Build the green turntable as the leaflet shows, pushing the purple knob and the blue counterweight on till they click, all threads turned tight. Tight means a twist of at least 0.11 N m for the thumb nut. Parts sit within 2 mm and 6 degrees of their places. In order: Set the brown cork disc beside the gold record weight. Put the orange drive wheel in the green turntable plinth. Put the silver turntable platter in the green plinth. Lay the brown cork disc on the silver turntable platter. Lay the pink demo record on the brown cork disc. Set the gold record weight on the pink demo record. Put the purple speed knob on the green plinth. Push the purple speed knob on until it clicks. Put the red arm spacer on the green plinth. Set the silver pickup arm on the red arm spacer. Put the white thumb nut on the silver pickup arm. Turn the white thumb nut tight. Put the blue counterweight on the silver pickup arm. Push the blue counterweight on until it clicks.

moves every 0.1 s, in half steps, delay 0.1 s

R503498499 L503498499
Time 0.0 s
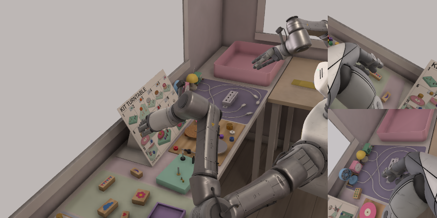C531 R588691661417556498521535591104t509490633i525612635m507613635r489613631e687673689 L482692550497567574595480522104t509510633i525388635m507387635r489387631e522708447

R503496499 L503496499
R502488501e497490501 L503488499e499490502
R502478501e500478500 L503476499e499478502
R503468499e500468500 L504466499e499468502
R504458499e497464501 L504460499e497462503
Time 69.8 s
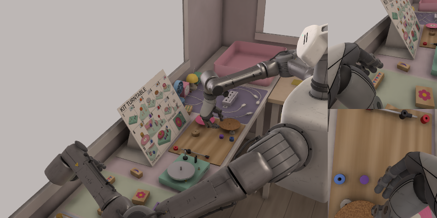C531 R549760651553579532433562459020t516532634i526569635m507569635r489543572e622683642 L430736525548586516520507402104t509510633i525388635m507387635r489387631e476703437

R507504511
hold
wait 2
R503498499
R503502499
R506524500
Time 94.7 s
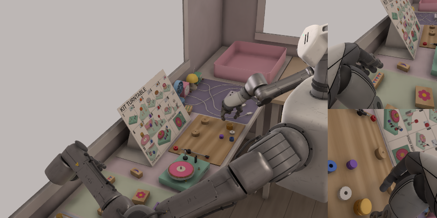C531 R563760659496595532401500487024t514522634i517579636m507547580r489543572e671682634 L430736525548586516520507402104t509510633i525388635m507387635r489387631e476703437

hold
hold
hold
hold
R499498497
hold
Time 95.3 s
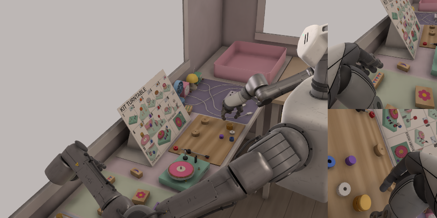C531 R563760660496595532401500488024t514522634i517579636m507547580r489543572e671683633 L430736525548586516520507402104t509510633i525388635m507387635r489387631e476703437

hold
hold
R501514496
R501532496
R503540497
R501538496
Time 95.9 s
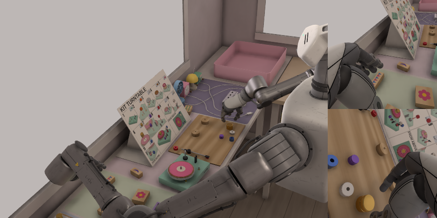C531 R563764660496595532401500488024t514522634i517579636m507547580r489543572e671686633 L430736525548586516520507402104t509510633i525388635m507387635r489387631e476703437

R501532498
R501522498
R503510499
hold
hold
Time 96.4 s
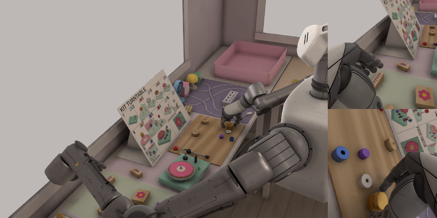C531 R563772660496595532401500488024t514522634i517579636m507547580r489543572e670691631 L430736525548586516520507402104t509510633i525388635m507387635r489387631e476703437

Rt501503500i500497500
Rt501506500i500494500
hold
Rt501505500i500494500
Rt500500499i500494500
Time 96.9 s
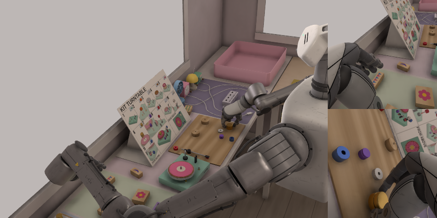C531 R563772660496595532401500488017t515527634i517574636m507547580r489543572e670691631 L430736525548586516520507402104t509510633i525388635m507387635r489387631e476703437

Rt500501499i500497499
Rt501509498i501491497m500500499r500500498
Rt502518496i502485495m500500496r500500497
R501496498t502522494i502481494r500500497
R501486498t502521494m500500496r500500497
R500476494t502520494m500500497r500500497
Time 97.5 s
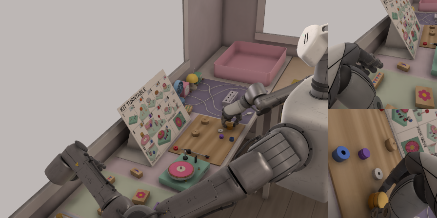C531 R563772660496595532401500488014t515529634i517571635m507547577r489543569e670691631 L430736525548586516520507402104t509510633i525388635m507387635r489387631e476703437

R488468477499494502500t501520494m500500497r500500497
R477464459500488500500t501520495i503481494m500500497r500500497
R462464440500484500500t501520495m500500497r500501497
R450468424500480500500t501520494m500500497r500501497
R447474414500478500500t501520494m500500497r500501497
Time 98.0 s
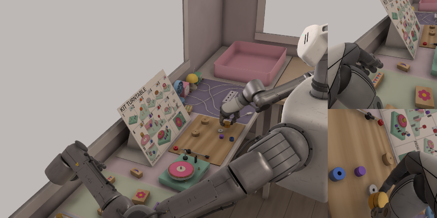C531 R558764652493595532402500480014t515529634i516571635m507547572r489544564e668688633 L430736525548586516520507402104t509510633i525388635m507387635r489387631e476703437

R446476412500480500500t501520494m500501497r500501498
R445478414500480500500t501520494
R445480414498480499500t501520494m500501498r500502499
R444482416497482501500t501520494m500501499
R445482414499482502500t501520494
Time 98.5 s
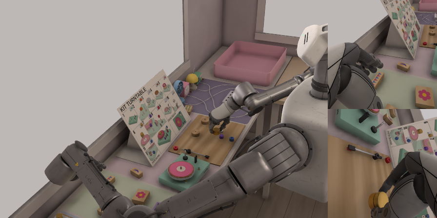C531 R542758629488595530407500462014t515529634i516571635m507548568r489546561e656694635 L430736525548586516520507402104t509510633i525388635m507387635r489387631e476703437

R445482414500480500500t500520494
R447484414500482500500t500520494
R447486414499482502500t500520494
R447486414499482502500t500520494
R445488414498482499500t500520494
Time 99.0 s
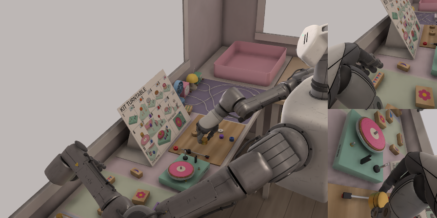C531 R527755606483594528415500447015t515529634i516571635m507549567r489547560e638702635 L430736525548586516520507402104t509510633i525388635m507387635r489387631e476703437

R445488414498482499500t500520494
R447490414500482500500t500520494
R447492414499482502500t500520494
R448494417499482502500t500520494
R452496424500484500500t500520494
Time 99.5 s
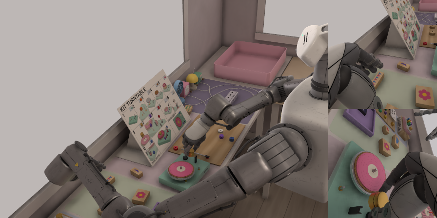C531 R511753582478595524426500433015t515529634i516571635m507549567r489547560e615709631 L430736525548586516520507402104t509510633i525388635m507387635r489387631e476703437

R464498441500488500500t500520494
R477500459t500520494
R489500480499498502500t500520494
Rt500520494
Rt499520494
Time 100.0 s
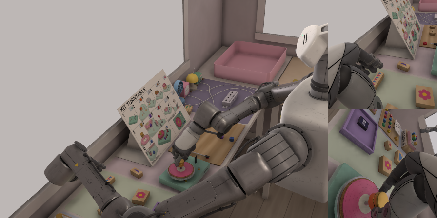C531 R501753568476595523432501427015t515529634i516571635m507549567r489547560e601711625 L430736525548586516520508402104t509510633i525388635m507387635r489387631e476703437

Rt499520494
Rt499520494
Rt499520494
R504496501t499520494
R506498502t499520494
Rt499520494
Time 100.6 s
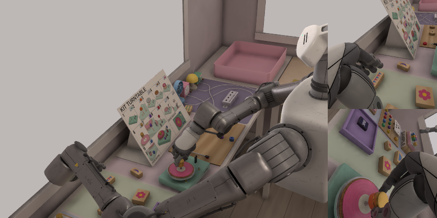C531 R501753568476594522432500427015t515529634i516571635m507549567r489547560e601711625 L430736525548586516520508402104t509510633i525388635m507387635r489387631e476703437

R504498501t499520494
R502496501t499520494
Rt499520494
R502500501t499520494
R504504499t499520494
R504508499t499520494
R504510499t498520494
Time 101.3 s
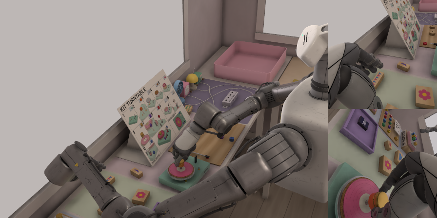C531 R502753568476594522432500427015t515529634i516571635m507549567r489547560e602712625 L430736525548586516520508402104t509510633i525388635m507387635r489387631e476703437

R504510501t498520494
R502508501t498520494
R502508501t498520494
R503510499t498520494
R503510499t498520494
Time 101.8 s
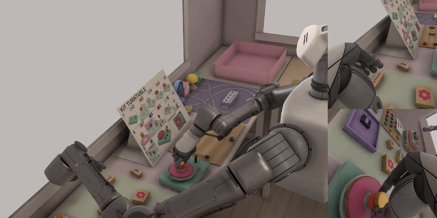C531 R502757569476595522432500427015t515529634i516571635m507549567r489547560e603713624 L430736525548586516520508402104t509510633i525388635m507387635r489387631e476703437

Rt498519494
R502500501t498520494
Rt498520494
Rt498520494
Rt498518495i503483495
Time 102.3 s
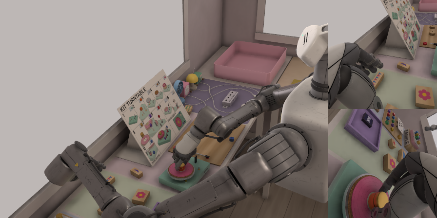C531 R502758568476594522432500427015t515529634i516571635m507549567r489547560e603714624 L430736525548586516520508402104t509510633i525388635m507387635r489387631e476703437

Rt499508498i502492498
Rt500499500i499500500
Ri499500500
Ri500501500
Rt500499500i500501500
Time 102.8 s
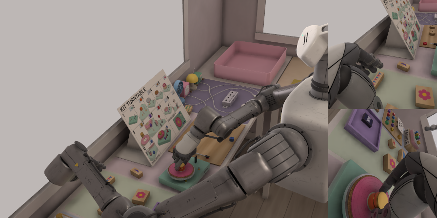C531 R502758568476594522432500427018t515527634i516572636m507549567r489547560e603714624 L430736525548586516520508402104t509510633i525388635m507387635r489387631e476703437

Rt500499500i500502500
Rt499496500i500504500
hold
Rt500498500m500499504r500499503
Rt500502500i500499500m500498513r500497511
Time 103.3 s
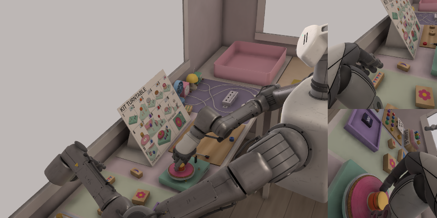C531 R502758568476594522432500427023t514523634i516576636m507549568r489547561e603714624 L430736525548586516520508402104t509510633i525388635m507387635r489387631e476703437

R506482506t501505500i500496500
R514460515500502500500i500495499m500500507
R530456539500508500500t501511498i502489498m500501499r500500499
R548470569501514498500t501515496i502483495m500500496r500500497
R559486585498516499500t501515496i502485496r500500497
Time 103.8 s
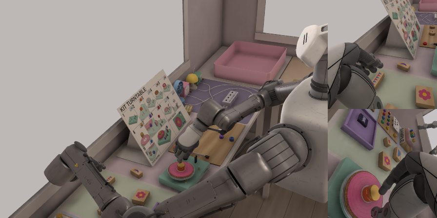C531 R506751575477594524429500430009t516532633i517568634m507547578r489544570e606710627 L430736525548586516520508402104t509510633i525388635m507387635r489387631e476703437

R561498588500516500500t499493502i499508502m500500502r500500502
R561504586500516500500i498513504m500500502
R559508585500514500500m500500502e583464524
R561512588501514498500m500500502e580460520
R561512588501514498500
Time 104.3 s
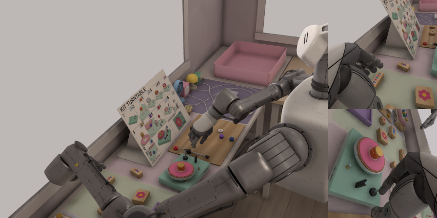C531 R522752599481595526420500440014t515529634i517572635m507547579r489544571e630703635 L430736525548586516520508402104t509510633i525388635m507387635r489387631e476703437

R561514586500514500500
R561516586500514500500
R559516585500514500500
R557518585500512500500
R558520583501512498500
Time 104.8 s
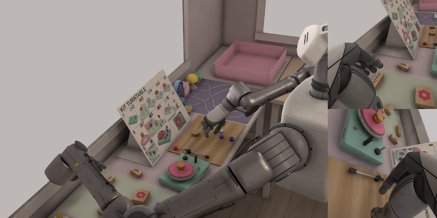C531 R539756622484595527413500451015t515529634i516573636m507547580r489544571e651693637 L430736525548586516520508402104t509510633i525388635m507387635r489387631e476703437

R555520578501514498500
R545516564500510500500
R534512546500506500500
R519508525
R508502509
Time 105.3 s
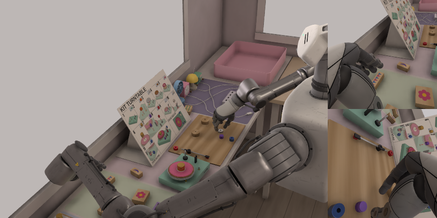C531 R551761640487595528409500459015t515529634i516573636m507547580r489544571e662684637 L430736525548586516520507402104t509510633i525388635m507387635r489387631e476703437

hold
hold
hold
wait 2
R499500496
hold
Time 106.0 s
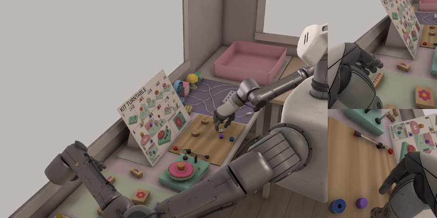C531 R551761640487595528409500459015t515529634i516573636m507547580r489544571e662684637 L430736525548586516520507402104t509510633i525388635m507387635r489387631e476703437

hold
R503514499502500501500
R503532499502502501500
R503540497
R503538499
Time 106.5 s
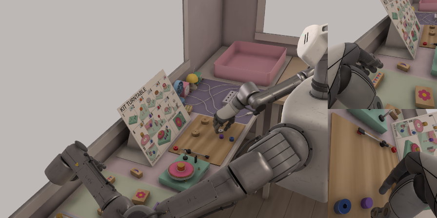C531 R551766640488595529408500460015t515529634i516573636m507547580r489544571e662687636 L430736525548586516520507402104t509510633i525388635m507387635r489387631e476703437

R501532498
R501520498
R503510499
R503502499
hold
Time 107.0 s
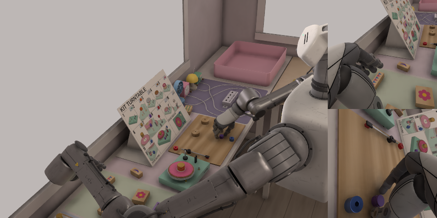C531 R551772640487595529408500460015t515529634i516573636m507547580r489544571e661692634 L430736525548586516520507402104t509510633i525388635m507387635r489387631e476703437

Rt501503500i500498500
Rt501506500i500495500
Rt501506500
Rt501505500i501494500
Rt501504500i501494500
Rt500499500i501495500
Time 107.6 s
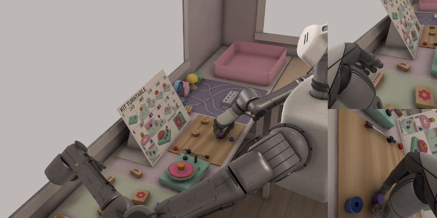C531 R551772640487595529408500460007t516535634i516569636m507547580r489544571e661693634 L430736525548586516520507402104t509510633i525388635m507387635r489387631e476703437

Rt500504499i501493498m499500499
Rt501510497i502488496m500500497r500500497
R503498499t501516495i502486495m500500496
R503488499t501513496i501489496r500500497
R499476496500498500500t501508498i501494498m500500497r500500497
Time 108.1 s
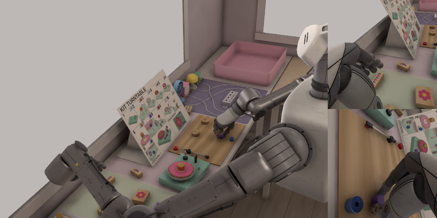C531 R551772640488595529408500460005t516535634i517566635m507547577r489544568e662692634 L430736525548586516520507402104t509510633i525388635m507387635r489387631e476703437

R495468484500488500500t501506498i501495498m500500497r500500497
R487468469500478500500m500500497r500500497
R481472452500470500500t501507498m500500497r500501497
R475478440500466500500t501507498m500500497
R471480432500464500500t501507498r500501498
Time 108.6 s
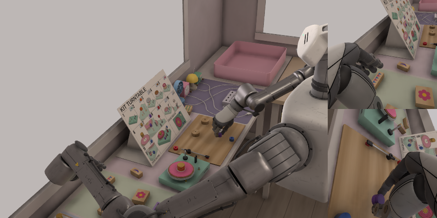C531 R547765632482595527417501444006t516535634i517567635m507547572r489544564e659685637 L430736525548586516520507402104t509510633i525388635m507387635r489387631e476703437

R470484428498464499500t501509498i501492498m500501498r500501498
R469486425498462499500t501510498i501491498m500501498
R467488423498462499500t501511497i501489497m500501498r500501499
R467488423500464500500t501512496i501488496m500501498r500501499
R467490423500464500500t502514496i502487496
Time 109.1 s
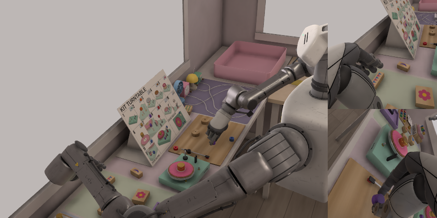C531 R538761612474595519441500419006t516536634i517567635m507548569r489546561e646682641 L430736525548586516520507402104t509510633i525388635m507387635r489387631e476703437

R467492423498462499500t501514496
R466492420498462499500t501514496
R464494422500464500500t501513496i502487496
R465496422500464500500
R467498423498464499500
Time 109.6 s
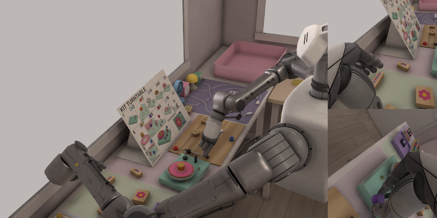C531 R528760591469595510473501404006t516536634i517567635m507549568r489547561e627684642 L430736525548586516520507402104t509510633i525388635m507387635r489387631e476703437

R470502428498466499500
R476504442500476500500t501511497i501489497
R483504459500484500500t502513496i502488496
R492502479t501511497i502489497
R500500494500498500500t501507498i501493498
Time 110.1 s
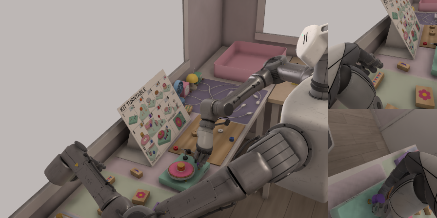C531 R521761575468595502496500400006t516536634i517567635m507549568r489547561e610688639 L430736525548586516520508402104t509510633i525388635m507387635r489387631e476703437

Rt501505499i501495499
Rm500499501r500499501
Rt501506498m500499502
Ri500494498
hold
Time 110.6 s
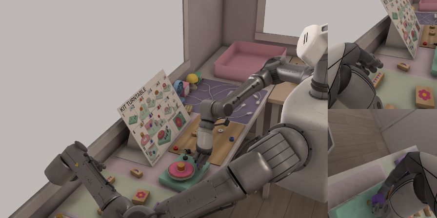C531 R521761575468595502497500400006t516536634i517567636m507548569r489546561e609688638 L430736525548586516520508402104t509510633i525388635m507387635r489387631e476703437

R504498501
hold
hold
hold
R502500501502500501500
R502502501503500503500
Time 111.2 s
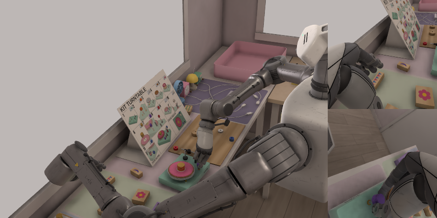C531 R521761575468595502496501400006t516535634i517567635m507548570r489546562e609688638 L430736525548586516520508402104t509510633i525388635m507387635r489387631e476703437

R502504501503500503500
R502504501503500503500
R500506500
R502508501
R502506501
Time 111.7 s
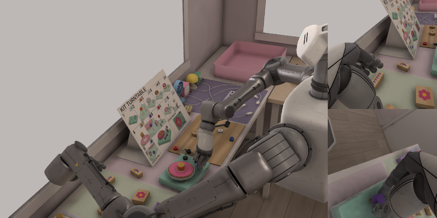C531 R521763575467594504496503400006t516535634i517567635m507548570r489546562e609689638 L430736525548586516520508402104t509510633i525388635m507387635r489387631e476703437

hold
hold
hold
R503500499
R503506499
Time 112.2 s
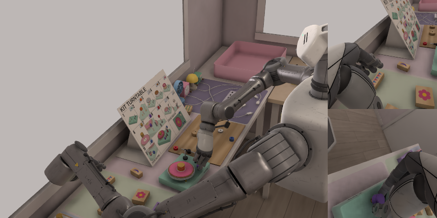C531 R521764575466594504496503400006t516536634i517567635m507548570r489546562e609690638 L430736525548586516520508402104t509510633i525388635m507387635r489387631e476703437

R503508499
hold
hold
Rt501505499i501495499r500500501
Rt500502500i500498500
Rt500499500i500501500r500500499
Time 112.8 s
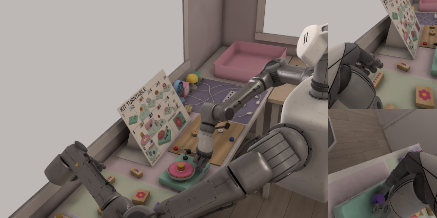C531 R521765575466594504496503400006t516535634i517567635m507548570r489546562e609691638 L430736525548586516520508402104t509510633i525388635m507387635r489387631e476703437

Rr500500499
Rt500499500i500501500
Rt500499500i500501500
Rt500497500i500503500
hold
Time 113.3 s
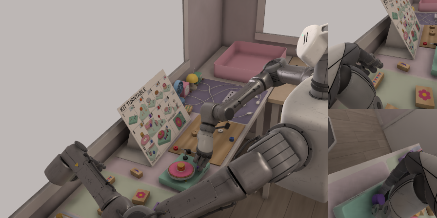C531 R521765575466594504496503400009t516534634i517569636m507548570r489546561e609691638 L430736525548586516520508402104t509510633i525388635m507387635r489387631e476703437

Rm500499503r500499504
Rt500498500m500499506r500499506
R502496501m500500505r500498507
R502484501m499501504r500499505
R503470499m499500502r500499504
